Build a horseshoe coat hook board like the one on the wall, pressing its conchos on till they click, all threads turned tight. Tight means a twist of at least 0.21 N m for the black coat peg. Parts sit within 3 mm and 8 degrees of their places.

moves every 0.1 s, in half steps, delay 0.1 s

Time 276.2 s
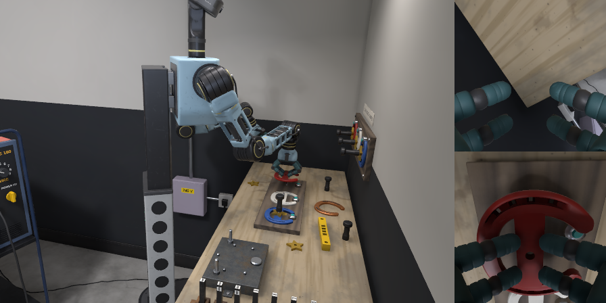C518 R572642593498600500597501474015t519484609i519515608m481515608r481484609e525591533 L546629658537592515427539443031t519524609i519476609m481475609r481524609e452599640

R506516499
R502514499
R499510498
hold
hold
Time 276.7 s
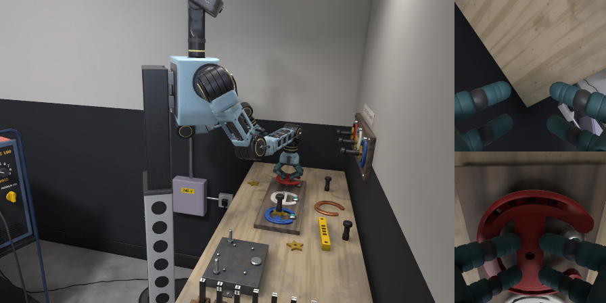C518 R573646594499600500597501474015t519484609i519515608m481515608r481484609e526590534 L546629658537592515427539443031t519524609i519476609m481475609r481524609e452599640

hold
hold
R498508496
R498520496
R498530496
R497532499t500505497i500493496m500491494r500509494
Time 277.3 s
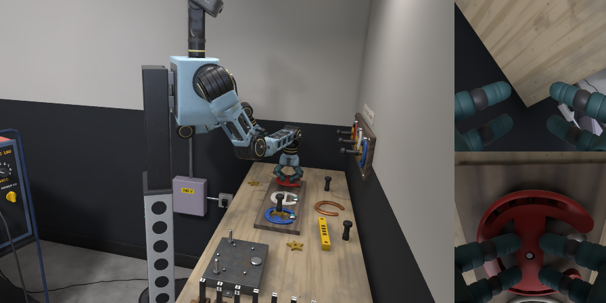C518 R573648594499600500597501474015t519484609i519515608m481515608r481484609e526590534 L546629658537592515427539443031t519524609i519476609m481475609r481524609e452599640

R497524499t500502499i500497499m500497498r500503498
Rt500499500i500501500m500501500r500499500
Rt500496500i500503500m500503500r500496500
Ri500504500m500504500
hold
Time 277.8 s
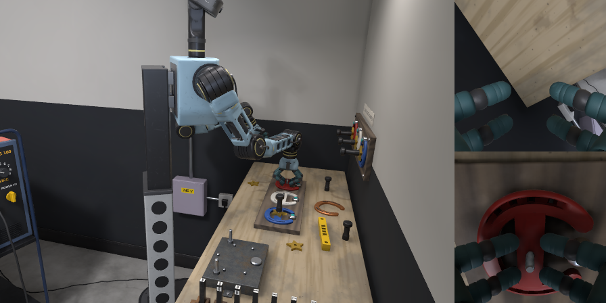C518 R573652594499600500597501474020t519481609i519518608m481518608r481482609e525590535 L546629658537592515427539443031t519524609i519476609m481475609r481524609e452599640

hold
Rr500499500
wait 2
R499486498 L495498485500502500500t500502501i500499501m500499501r500501501
R500470496m500501501 L490498467498504501500
R501438488 L480498434495510503500
